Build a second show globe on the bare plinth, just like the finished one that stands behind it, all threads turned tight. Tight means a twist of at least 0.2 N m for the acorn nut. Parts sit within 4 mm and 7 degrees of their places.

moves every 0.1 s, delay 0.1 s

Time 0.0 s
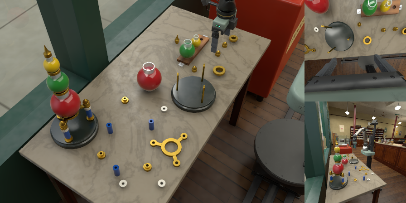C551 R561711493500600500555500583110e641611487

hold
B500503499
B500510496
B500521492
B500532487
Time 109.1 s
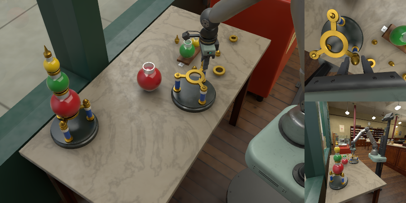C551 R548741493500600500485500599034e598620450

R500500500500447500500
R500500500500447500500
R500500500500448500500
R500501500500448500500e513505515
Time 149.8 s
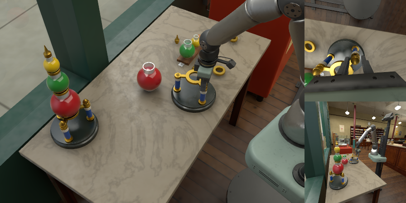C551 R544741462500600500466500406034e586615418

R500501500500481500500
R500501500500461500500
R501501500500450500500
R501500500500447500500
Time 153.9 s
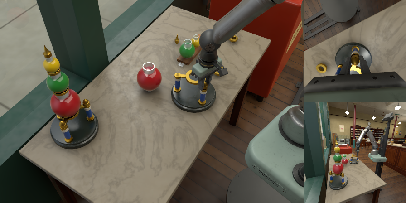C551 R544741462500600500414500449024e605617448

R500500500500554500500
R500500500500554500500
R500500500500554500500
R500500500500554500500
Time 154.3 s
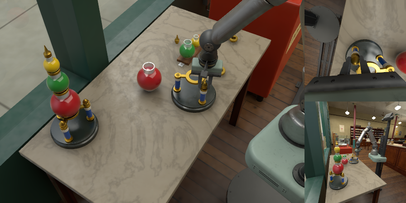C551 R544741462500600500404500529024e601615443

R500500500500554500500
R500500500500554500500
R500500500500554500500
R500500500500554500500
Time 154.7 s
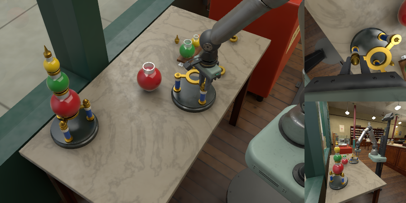C551 R544741462500600500456500590024e599614438

R500500500500554500500
R500500500500554500500
R500500500500554500500
R500500500500554500500
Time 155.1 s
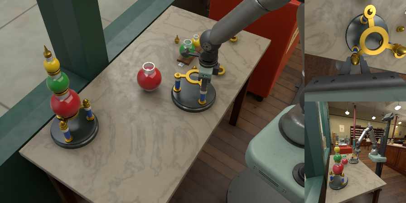C551 R544741462500600500537500593024e596614434

R500500500500554500500
R500500500500554500500
R500500500500554500500
R500500500500554500500
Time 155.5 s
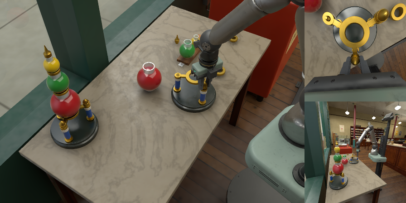C551 R544741462500600500593500536024e593613430

R500500500500554500500
R500500500500554500500
R500500500500554500500
R500500500500554500500
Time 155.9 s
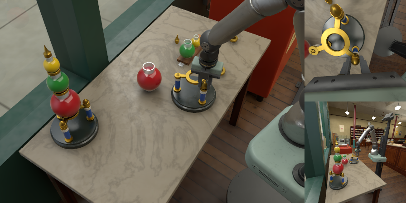C551 R544741462500600500589500455024e591614426

R500500500500554500500
R500500500500554500500
R500499500500553500500
R500499500500553500500
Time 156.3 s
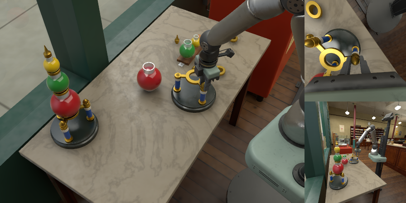C551 R544741462500600500528500404024e588614422

R500499500500553500500
R500499500500536500500
R500499500500514500500
hold
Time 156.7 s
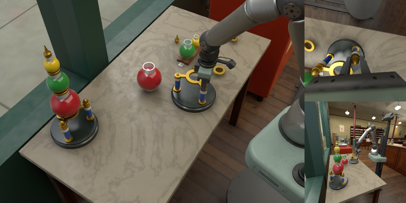C551 R544741462500600500466500406024e585615418

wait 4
R500498500
hold
hold
R500498500500500500510
hold
hold
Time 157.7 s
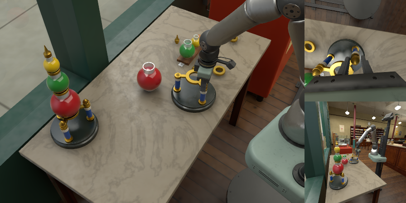C551 R544741462500600500466500406034e585615417

hold
R500501500500491500500
R500501500500471500500
R500500500499454500500
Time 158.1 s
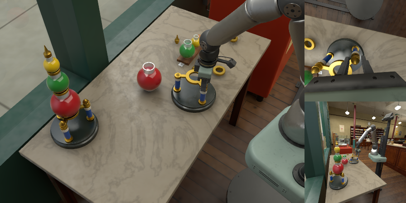C551 R544741462500600501477501403034e586615418

R500499500499448500500
R500500500500448500500
R500500500500447500500
R500500500500447500500
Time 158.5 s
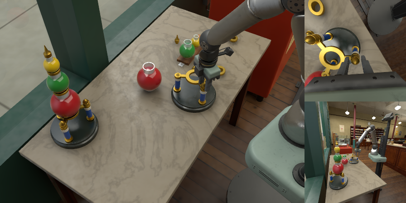C551 R544741462500600500552500415034e588614422

R500500500500448500500
R500500500500448500500
R500500500500447500500
R500500500500447500500
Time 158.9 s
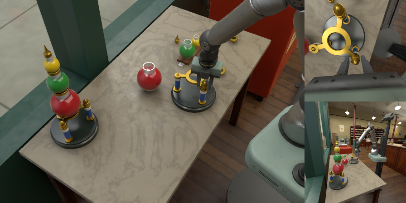C551 R544741462500600500598500479034e591614426

R500500500500447500500
R500500500499448500500
R500500500499448500500
R500500500500447500500
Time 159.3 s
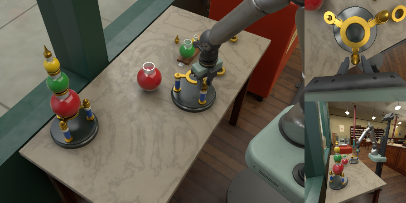C551 R544741462500600500583500556034e594613429

R500500500500447500500
R500500500500447500500
R500500500500448500500
R500500500500448500500
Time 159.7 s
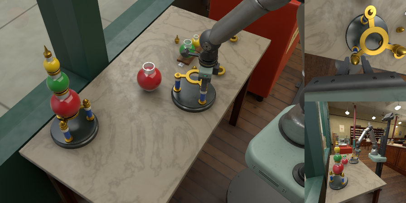C551 R544741462500600500516500599034e596614433

R500500500500447500500
R500500500500447500500
R500500500500447500500
R500500500500448500500
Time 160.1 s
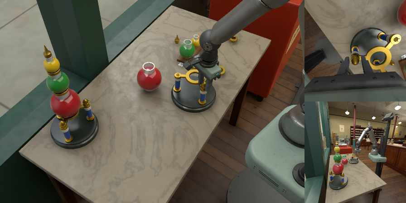C551 R544741462500600500440500580034e598614437

R500500500500448500500
R501500500500447500500
R500500500500447500500
R500500500500448500500
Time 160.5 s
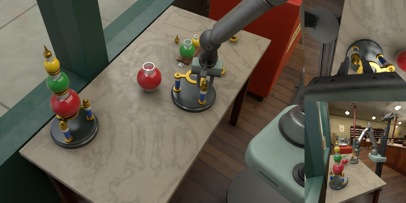C551 R544741462500600500401500511034e601615442

R500500500500448500500
R500500500499453500500
R500501500499466500500
R500501500500480500500
